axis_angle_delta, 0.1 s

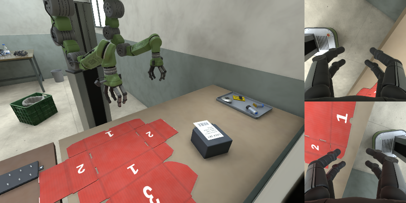R 457 -248 121, 9 0 -100, -99 12 -9, 62, tips 18 -43 147, 18 35 147, -18 35 147, -18 -35 147. L 472 169 120, 10 -1 -99, 99 -1 10, 61, tips 18 43 147, 18 -34 147, -18 -34 147, -18 34 147. Base. Camera 944 -704 488, -44 75 -50, 86 51 1

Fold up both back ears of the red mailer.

right position: 1.4 0.8 0.0; rotation: -0.06 -0.13 0.99 6.2; gripper: 4.3; thumb: 0.0 0.9 0.0; index: 0.0 -1.3 0.0; middle: 0.0 -1.2 0.0; ring: 0.0 1.2 0.0
left position: 0.0 0.1 0.0; rotation: 0.83 0.07 0.55 0.4; gripper: 4.3; thumb: 0.0 -0.9 0.0; index: 0.0 1.2 0.0; middle: 0.0 1.2 0.0; ring: 0.0 -1.2 0.0
